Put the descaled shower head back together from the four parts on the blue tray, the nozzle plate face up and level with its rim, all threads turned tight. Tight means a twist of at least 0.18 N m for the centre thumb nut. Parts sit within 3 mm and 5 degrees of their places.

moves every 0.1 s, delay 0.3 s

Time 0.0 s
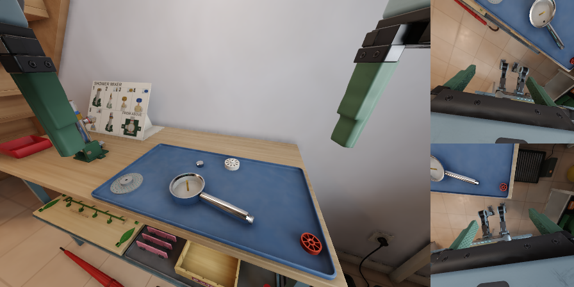C529 R547520282500600499600500500110e611502258 L448520281501600501600499500110e385504258

hold
B501498500
B503493500
B507487500
B510480500
B513475500
B515470500
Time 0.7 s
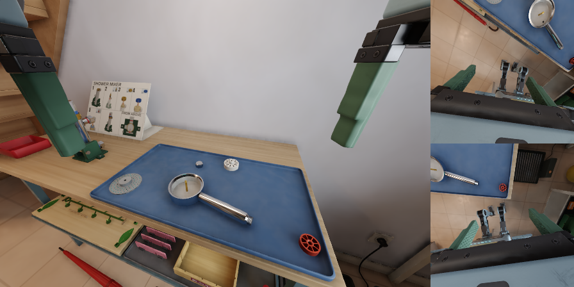C529 R547520282500600500600500500110e611502259 L448520281501600501600499499110e386504258

B517467500
B518466500
B518466500
B517467500
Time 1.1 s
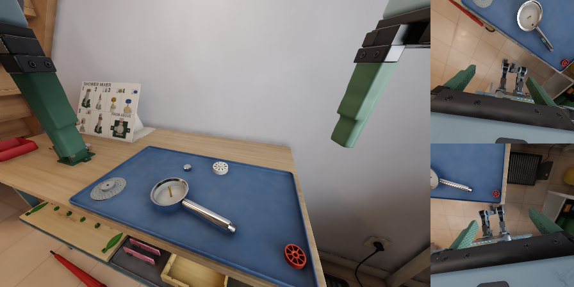C529 R547520282500600500600500500110e609502258 L448520281501600501600499499110e383504257

B515470499
B513474499
B511479500
B508485500
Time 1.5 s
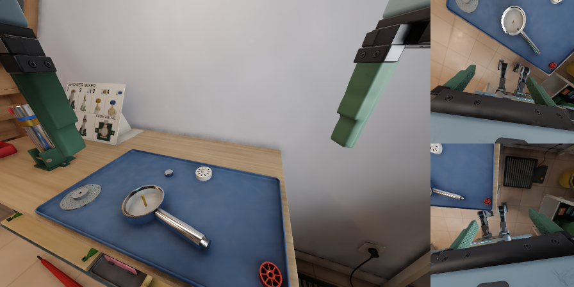C529 R547520282500600499600500500110e611502258 L448520281501600500600499500110e385504258

B505491500
hold
hold
hold
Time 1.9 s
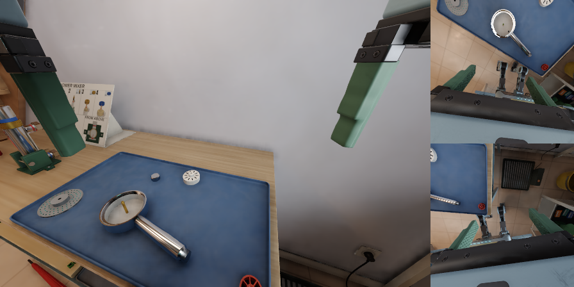C529 R547520283500600499600500500110e610502258 L448520281500600500600500500110e384503257

hold
hold
hold
hold
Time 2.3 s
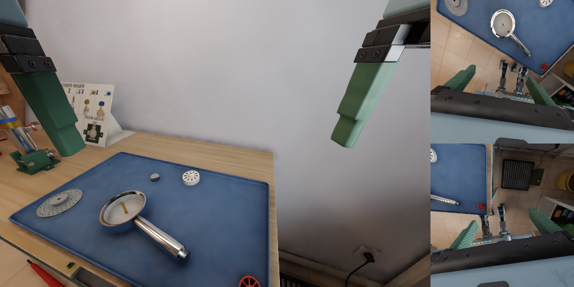C529 R547520282500600499600500500110e611502259 L448520281501600501600499500110e385504258

L507504499500504500460
L517509498500508500460e509504513
L531516497500515500460e518507523
L541522496500523500463
L546526494500528500500
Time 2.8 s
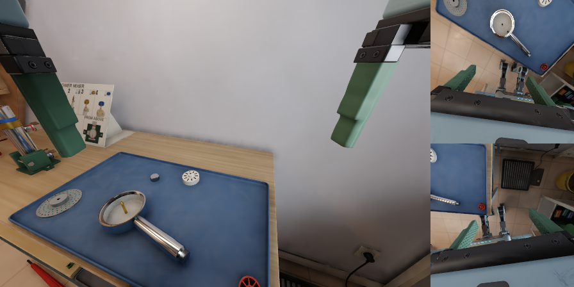C529 R547520282500600499600500500110e611502259 L449521281501600501600499497101e386504258

L547527494500531500500
L547529494500533500500
L547530494499534500500e537510525
L546531494499535500500e537507520
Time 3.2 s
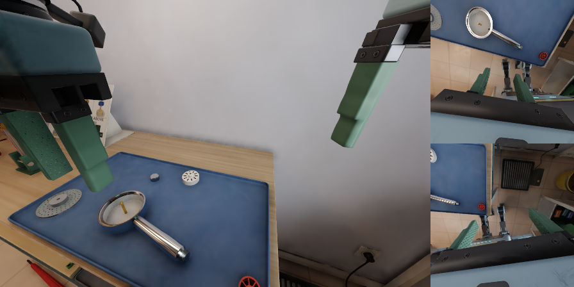C529 R547520282500600499600500500110e611502258 L463528279500600500596500472051e396506269

L544532495500536499500e538511519
L542534495500535499500e537519520
L541536495500534499500e540523519
L539538496500533500500e538524516
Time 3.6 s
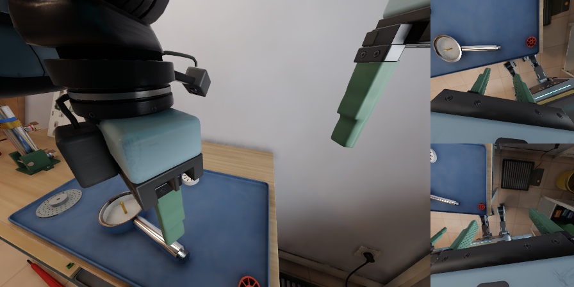C529 R547520282500600499600500500110e611502258 L486543276500600499566500425050e412510279

L536541496500532500500e536525513
L529542496500527499500e527525510
L521540497501523499500
L512531499501516500500
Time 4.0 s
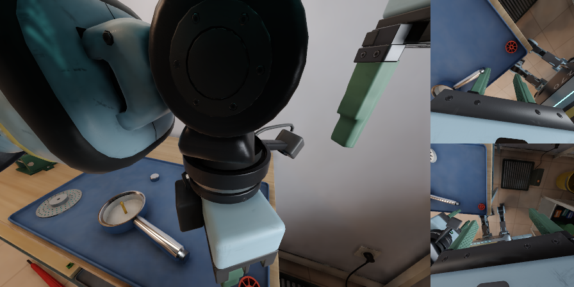C529 R547520282500600499600500500110e611502258 L504558274500600499520500402050e429519287

L505520500500509500500
L501510500
L500504500
L500501500500500500500
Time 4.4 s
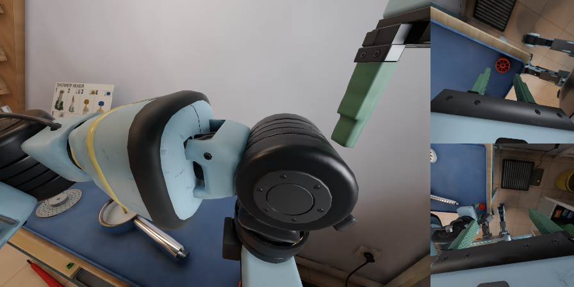C529 R547520282500600499600500500110e611502258 L513574273499600500485500401050e439529291

L500501500
hold
hold
hold
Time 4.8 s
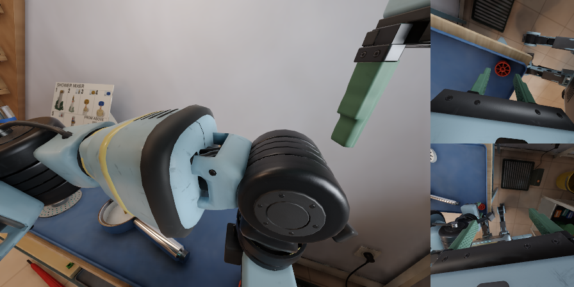C529 R547520282500600499600500500110e611502258 L514577273500600500482500402050e439531291

L500504500
L500508499
L500514499
L500517500
L500515500
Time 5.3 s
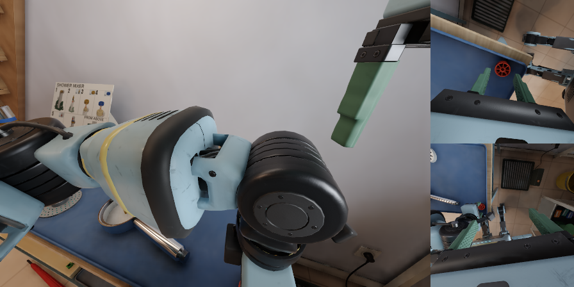C529 R547520282500600499600500500110e611502258 L514578273500600500482500402050e439531291

L500510500
hold
L500501500
L500500500500500500480
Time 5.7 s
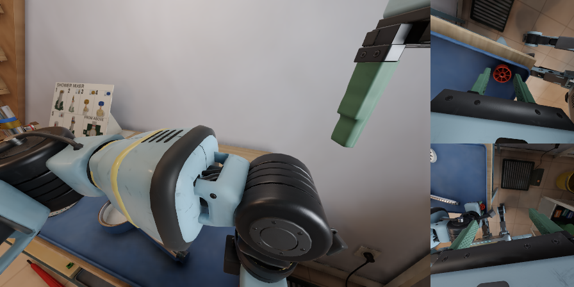C529 R547520282500600499600500500110e611502258 L514584273500600500482500402050e439535292

hold
hold
hold
hold
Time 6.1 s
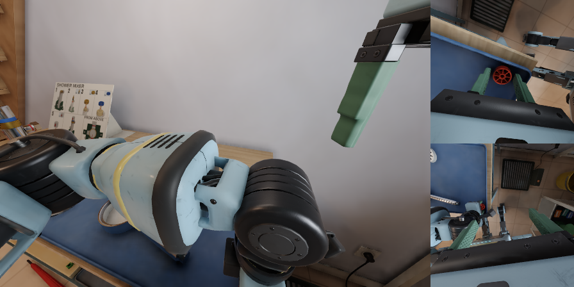C529 R547520282500600499600500500110e611502258 L514585273500600500482500402043e439535292

L500500500500500500493
L500500500500500500504
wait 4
L500492500
L497482502
L485473508
Re500500500 L472469515e469484496
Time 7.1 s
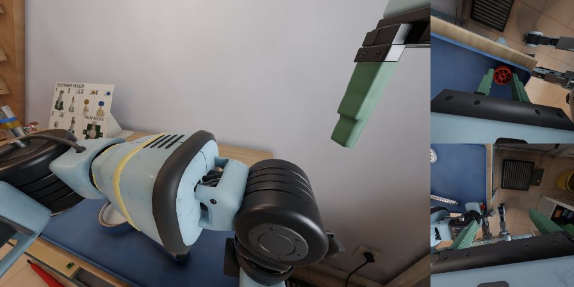C529 R547520282500600499600500500110e611502258 L514585273500600500482500402036e439535292

L460473520
L455480523
L452486525
L451490525
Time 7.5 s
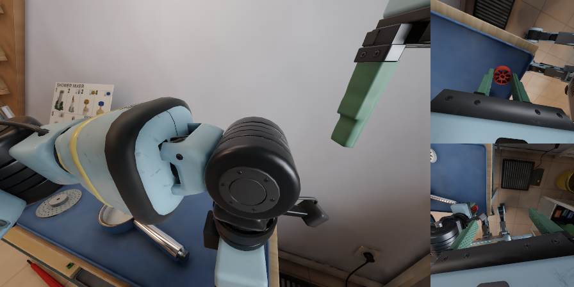C529 R547520282500600499600500500110e611502258 L505574278500600500482500402036e432530291

L451493525e454497484
L450495525e454491479
L450496525e458497479
L451497526e462507481
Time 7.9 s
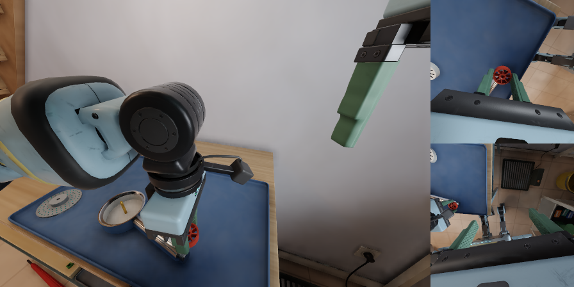C529 R547520282500600499600500500110e611502258 L485568288500600500482500402036e412531288

L451499526e466509481
L451502525e469510481
L453504524e474511483
L458506521e478510484
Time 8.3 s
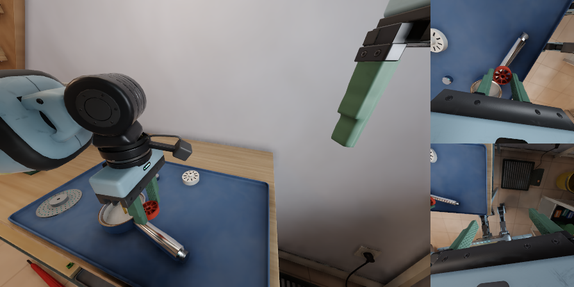C529 R547520282500600500600500500110e611502258 L463566299500600500482500402036e393530279

L472508515e485507489
L485509508
L494506504
L498503501
